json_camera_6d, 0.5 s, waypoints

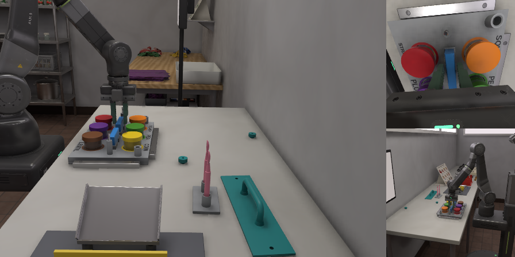R -248 -29 1106, -4 94 33, 100 1 7, 25. Base. Camera 1268, 4 -94 -33
{"arm": {"position": [-0.248, -0.029, 1.106], "rotation": [-0.062, -0.330, 0.942, 0.997, 0.014, 0.070], "gripper": 0.025}, "base": [0.000, 0.000, 0.000]}

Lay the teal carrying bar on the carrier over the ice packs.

{"arm": {"position": [-0.207, -0.052, 1.055], "rotation": [-0.050, -0.330, 0.943, 0.998, 0.016, 0.058], "gripper": 0.040}, "base": [0.000, 0.000, 0.000]}
